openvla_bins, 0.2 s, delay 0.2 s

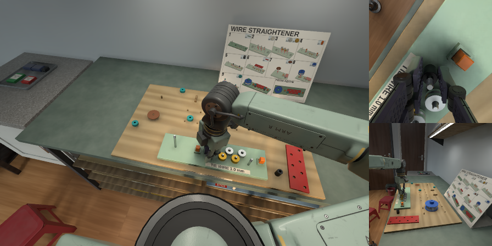R 83 105 566, 0 63 78, -43 -70 57, 20. Base. Camera 1316, 0 -63 -77

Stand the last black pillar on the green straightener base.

128 123 122 128 128 128 65 128 128 128
